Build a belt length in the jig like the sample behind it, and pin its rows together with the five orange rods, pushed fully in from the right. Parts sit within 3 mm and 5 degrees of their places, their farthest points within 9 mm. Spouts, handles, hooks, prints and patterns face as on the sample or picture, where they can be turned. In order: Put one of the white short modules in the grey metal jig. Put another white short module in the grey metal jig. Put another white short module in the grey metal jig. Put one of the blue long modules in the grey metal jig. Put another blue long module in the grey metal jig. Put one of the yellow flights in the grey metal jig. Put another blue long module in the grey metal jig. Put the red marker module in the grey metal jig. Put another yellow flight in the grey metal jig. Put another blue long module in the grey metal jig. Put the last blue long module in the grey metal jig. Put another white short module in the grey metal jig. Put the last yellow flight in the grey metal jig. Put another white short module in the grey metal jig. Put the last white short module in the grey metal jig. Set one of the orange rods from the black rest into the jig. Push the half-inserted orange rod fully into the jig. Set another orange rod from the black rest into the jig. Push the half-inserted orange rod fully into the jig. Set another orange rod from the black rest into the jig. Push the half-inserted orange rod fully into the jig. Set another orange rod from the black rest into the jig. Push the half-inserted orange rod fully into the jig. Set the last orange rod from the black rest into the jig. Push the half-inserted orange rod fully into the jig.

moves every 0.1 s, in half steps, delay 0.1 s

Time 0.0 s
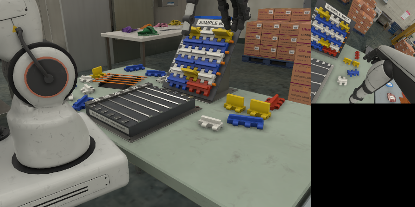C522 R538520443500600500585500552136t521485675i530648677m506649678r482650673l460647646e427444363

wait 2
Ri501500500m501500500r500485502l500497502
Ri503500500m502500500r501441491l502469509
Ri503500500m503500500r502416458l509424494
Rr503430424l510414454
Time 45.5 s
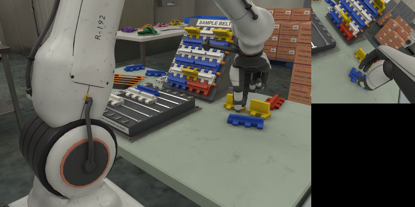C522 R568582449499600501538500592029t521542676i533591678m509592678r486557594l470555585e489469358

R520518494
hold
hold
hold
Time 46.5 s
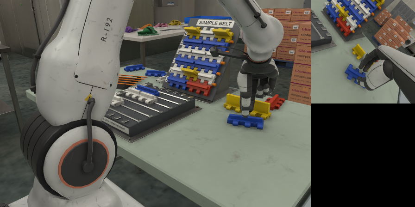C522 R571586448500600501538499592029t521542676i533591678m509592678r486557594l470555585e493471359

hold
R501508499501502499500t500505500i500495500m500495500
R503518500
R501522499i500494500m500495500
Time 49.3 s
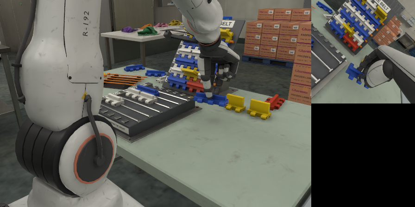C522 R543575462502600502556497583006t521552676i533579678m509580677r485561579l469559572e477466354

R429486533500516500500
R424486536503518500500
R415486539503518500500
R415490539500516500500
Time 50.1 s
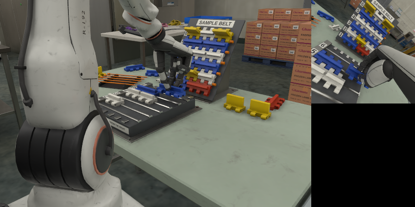C522 R511573478504600503572495570006t521552676i533579678m509580677r485561579l469559572e469466357

hold
hold
hold
hold
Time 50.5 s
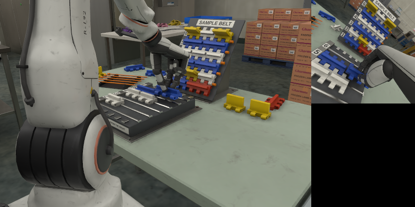C522 R509574479503600503572496569006t521552676i533579678m509580677r485561579l469559572e469466359

hold
hold
R503498497
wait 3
R500500500
R499502501501504499500
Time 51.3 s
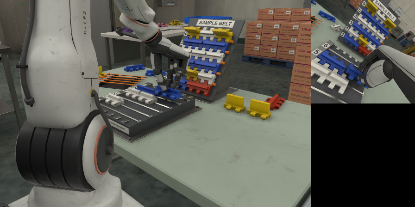C522 R509574479503600503572496569006t521552676i533579678m509580677r485561579l469559572e469466359

R499506501503504497500
R500508500
R499508499
R499506499
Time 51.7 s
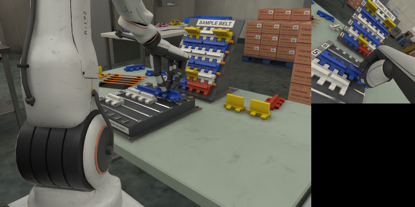C522 R509576480504600504573494568006t521552676i533579678m509580677r485561579l469559572e469466360

R499506499
R499506499
R499508499
R499508499
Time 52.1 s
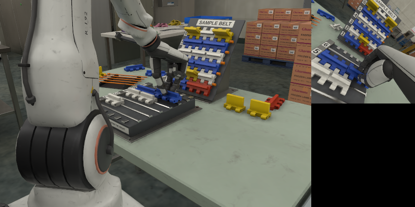C522 R509578480504600504573494568006t521552676i533579678m509580677r485561579l469559572e469467362

R500508497
R501506496
R503504497
R501502499
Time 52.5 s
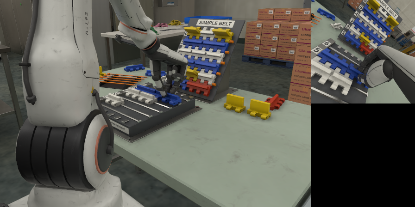C522 R509580480504600504573494568006t521552676i533579678m509580677r485561579l469559572e469467362

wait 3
R500498497t501509497i499495498m500496498
R500496497t500501500i500499500m500499500
R500494497t500499500i500501500m500501500
R500492497t500499500i500502500m500502500
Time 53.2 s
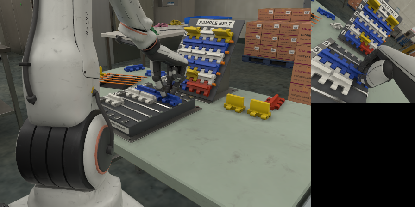C522 R509580480504600504573494568007t521551676i534579678m509580678r485561579l469559572e470467362

R501486499t500499500i500502500m500502500
R504476498t500498500i500503500m500503500
R520462494t500492500i500509500m500508500r500499502l500499502
R542452490t500489500i500512500m500512500r500497509l501497508
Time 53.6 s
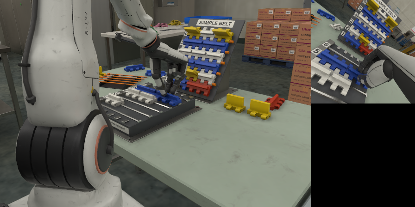C522 R509578480504600504573494568012t521549676i534582678m509582678r485561579l469559572e469466361

R572462484499500501500t501492500i500510500r500499507l500499506
R597478480r500499504l501499503
R608492480499498501500i500502500r501498505l501498504
R609500478l502498504
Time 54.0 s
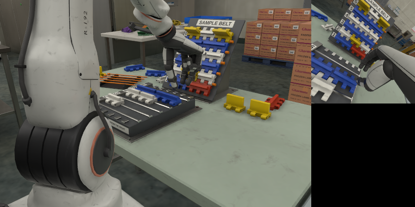C522 R523570477503600503573495568033t521539676i534594678m509594678r485559587l469557579e472466358

R611504477500498500500r500498504
R611504477500498500500r500500503l501500502
R608506477499498499500l500500502
R608506477499498499500r500501502
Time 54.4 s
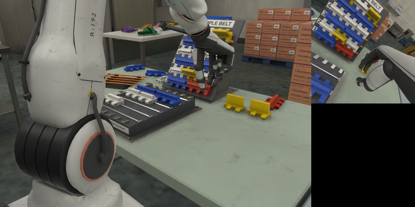C522 R548571473502600502572497570034t521539676i534594678m509594678r486556592l470555583e479468362

R607508478
R611510477500500500500
R605514477
R594516480499498499500
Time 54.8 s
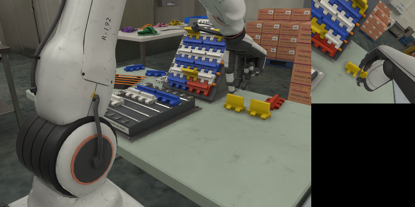C522 R575574468500600501571499570034t521539676i534594678m509594678r486557594l470555584e493473368

R572524484
R549528488
R520516494
R504502498
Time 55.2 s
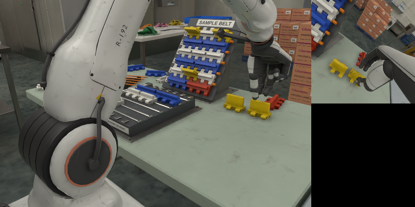C522 R588579465500600500570500571034t522539676i534594678m509594678r486557594l470555584e499477371

hold
hold
hold
hold
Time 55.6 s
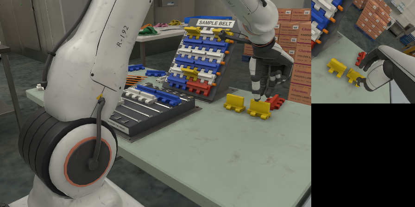C522 R589579465501600500570499571034t521539676i534594678m509594678r486557594l470555584e499477371

hold
R497498500
hold
hold
hold
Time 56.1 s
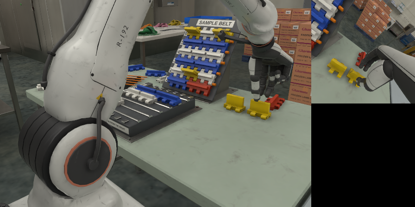C522 R589579465501600500570499571034t521539676i534594678m509594678r486557594l470555584e499477371

R500512497501500501500t500504500i500495500m500495500
R501528496
R500538497501502501500t500504500i500495500m500495500
R499538499t500504500i500495500m500495500
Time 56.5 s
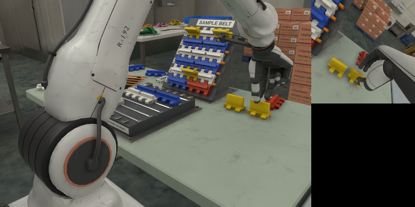C522 R589583465500600501571499571027t522542676i534590678m509590678r486557594l470555584e501478372

R499532499i500495500m500495500
R500524497t500503500i500494500m500495500
R499514499t500504500i500494500m500495500
R499508499i500494500m500495500
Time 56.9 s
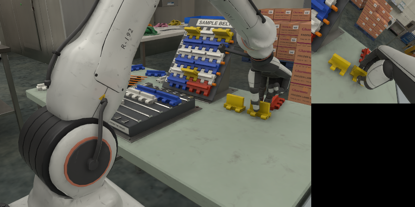C522 R589590465500600501571499571018t522546676i534585678m509585678r486557594l470555584e502480373

Rt499504500i500494500m500495500
Rt499504500i500499500m500499500
Rt500504500
Rt500503499i499496499m500498499
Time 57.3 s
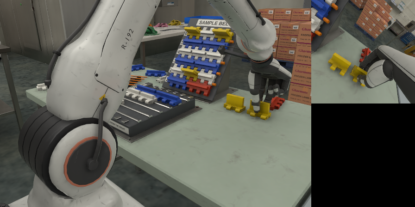C522 R589591465500600501571499570009t521549677i534579679m509580678r486557594l470555584e502480374

Rt501509497i499492497m500494497r500500497l500501498
Rt502515495i498488496m499490496r500500496l501501496
Rt502518494r500500496
Rr500500496l501501496
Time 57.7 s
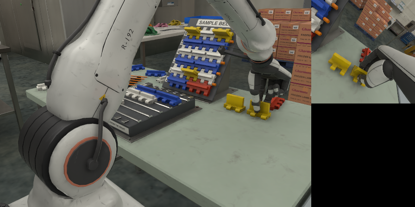C522 R589591465500600501571499570006t521550676i534577678m509579677r486557591l470556581e502480373

R500498497r500500496l501501496
R500492497r500500496
R499480499r499501496l500501497
R499454499r499501496l500501497
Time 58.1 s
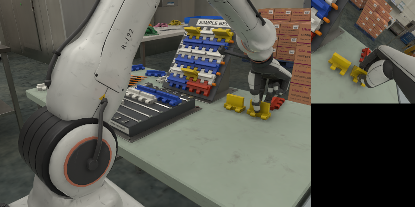C522 R589590465500600501571499570006t521551676i534577678m508579678r487557586l471557577e502479373

R494430500
R483412504r500501497l500501497
R469406507
R445416512r500502498l500501498
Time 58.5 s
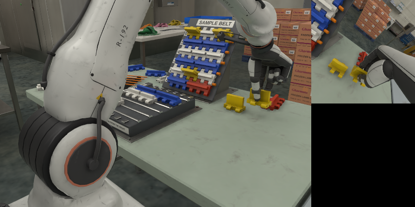C522 R586575466500600501571499570006t521551676i534577678m508579678r486558582l470558574e496475369

R427434517500500500500
R410456524r499502498
R401478525500500500500
R398498528
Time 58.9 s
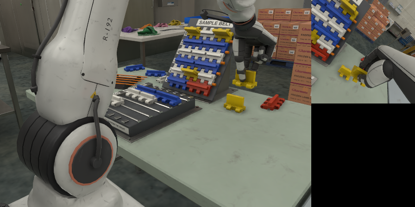C522 R572563469501600502571498570006t521551676i534577678m508579678r486560580l469559572e488471365

R399506530500500500500
R399508533
R401506534500500500500
R403508541
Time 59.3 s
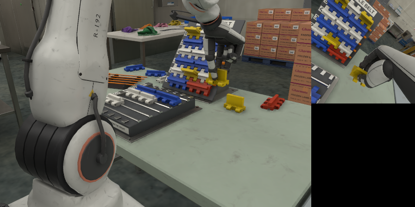C522 R548564478502600502571497570006t521551676i534577678m508579678r485560580l469559572e478468363

R404508545
R407508548501500501500
R410508551
R412510555
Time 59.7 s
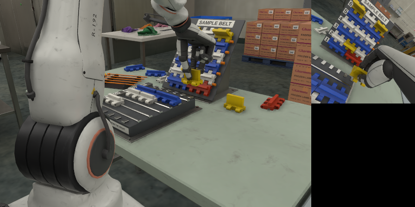C522 R529565487503600502572497570006t521551676i534577678m508579678r485560580l469559572e475468366

R415510557500500500500
R413508559
R418510557501500501500
R426516554
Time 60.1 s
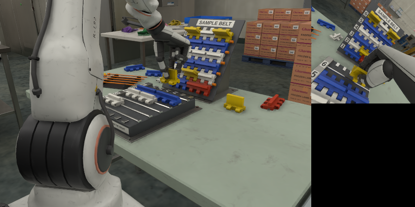C522 R510568500503600502572496569006t521551676i534577678m508579678r485560580l469559572e471472375

R433520550
R453522533
R474520517503500500500
R489512506
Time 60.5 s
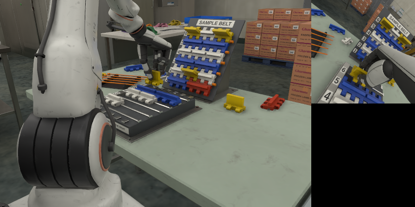C522 R496573511503600502572497569006t521551676i534577678m508579678r485560580l469559572e468477385

hold
R501498496
hold
hold
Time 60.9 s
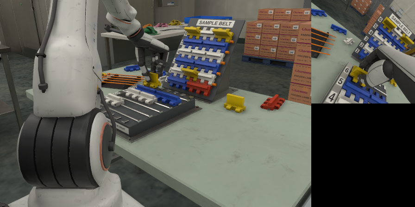C522 R494575512503600503572496569006t521551676i534577678m508579678r485560580l469559572e467477385

R501500499500502503500
R504504498500506503500
R504508498
R501508499
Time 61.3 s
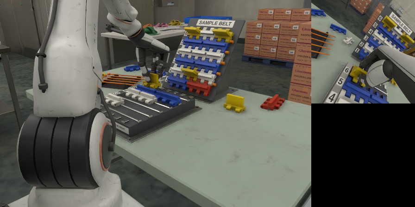C522 R495576512501600503574497567006t521551676i534577678m508579678r485560580l469559572e468478386

R499506499
R497506497
R497508497
R500508497
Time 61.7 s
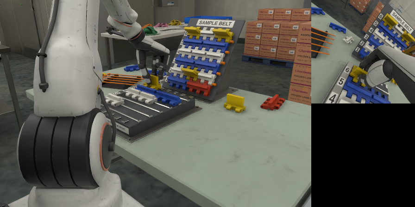C522 R494578512501600503574497567006t521551676i534577678m508579678r485560580l469559572e468478387

R500508497
R500506497
R500502497
hold
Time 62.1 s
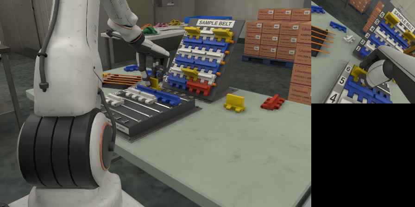C522 R494580512501600503574497567006t521551676i534578678m508579678r485560580l469559572e468479388

R500498497
hold
hold
hold
R501498496
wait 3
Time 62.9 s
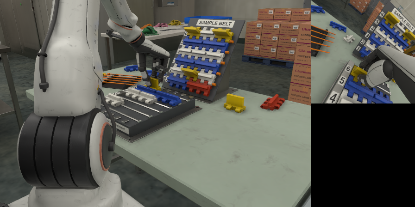C522 R494580512502600503574497567007t521550676i534578678m508579678r485560580l469559572e468479388

Rt501509497i499495498m500496498
R500496497t500499500i500499500m500499500
Ri500501500m500501500
R500492497t500499500i500502500m500502500
R500484497t500499500i500502500m500502500
R500472497t500498500i500503500m500503500
R494456497t500492500i500511500m500509500r500500504l501498504
R483442495500504500500t500492500i499511500m500510500r500498505l500498505
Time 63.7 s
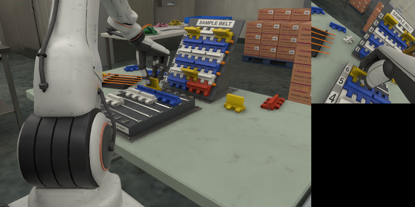C522 R494576512501600503574497567013t521547676i534581678m508582678r485560580l469559572e467477386

R457440490500514500500t500495500r501496506l501497508
R433452487497524500500r500498507l501498506
R416474485497530500500l500500504
R409496484497534500500r500500506l500500502
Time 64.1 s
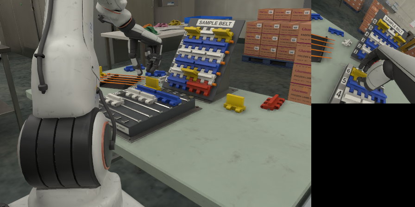C522 R483565510501600503582497557029t521541676i533592678m508592678r486557588l469556581e462477385

R407514483497534500500r500500503l501500503
R412522484499534501500r500500503l501500502
R412526484499536501500r500500502l501500502
R412528484497536500500
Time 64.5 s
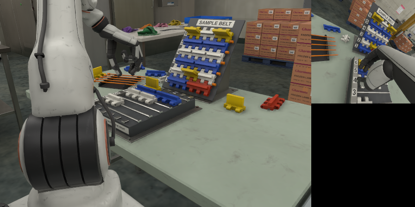C522 R464568507501600502594498533030t521541676i533592678m508592678r486557593l470556583e453482391

R409530484497536500500
R412528484499534501500
R412530484497534503500
R413532485497534503500
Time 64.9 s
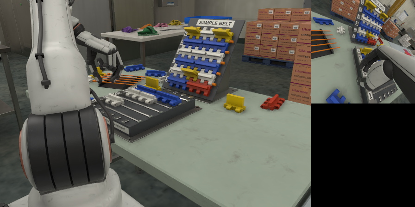C522 R446573504502600502599498510030t521541676i533592678m508592678r486557594l470556584e445490398

R416536485499530501500
R422538485499524501500
R441538487499514501500
R464536492499506501500
